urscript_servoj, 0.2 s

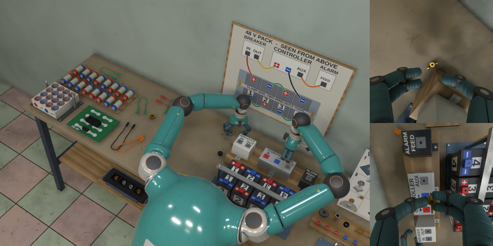R joints 130 70 -87 96 -66 95 53, 501 -199 210, 0 0 -100, -100 0 0, 5, tips 0 -14 130, 12 8 130, -12 8 130. L joints 120 42 -93 66 -72 82 -12, 608 96 73, 0 1 -100, 51 -86 -1, 33, tips 0 26 129, 12 -25 130, -12 -24 130. Torso joints 421. Base. Camera -728 -349 1603, 60 33 -73, 53 -84 5
servoj([2.2651, 1.2212, -1.5118, 1.6671, -1.1535, 1.6519, 0.9323]) # right
rq_move(244) # right
set_thumb([0.000, -0.014, 0.130]) # right
set_index([0.012, 0.008, 0.130]) # right
set_middle([-0.012, 0.008, 0.130]) # right
servoj([2.0868, 0.7251, -1.6291, 1.1462, -1.2620, 1.4345, -0.2077]) # left
rq_move(187) # left
set_thumb([0.000, 0.026, 0.129]) # left
set_index([0.012, -0.025, 0.130]) # left
set_middle([-0.012, -0.024, 0.130]) # left
set_torso([0.421])
set_base([0.000, 0.000, 0.0000])

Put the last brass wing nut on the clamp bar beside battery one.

servoj([2.2657, 1.2221, -1.5115, 1.6686, -1.1530, 1.6522, 0.9333]) # right
rq_move(255) # right
set_thumb([0.000, -0.011, 0.128]) # right
set_index([0.012, 0.005, 0.128]) # right
set_middle([-0.012, 0.004, 0.128]) # right
servoj([2.0329, 0.7048, -1.6432, 1.1564, -1.2936, 1.3749, -0.1816]) # left
set_middle([-0.012, -0.024, 0.131]) # left
set_base([0.000, 0.000, -0.0001])
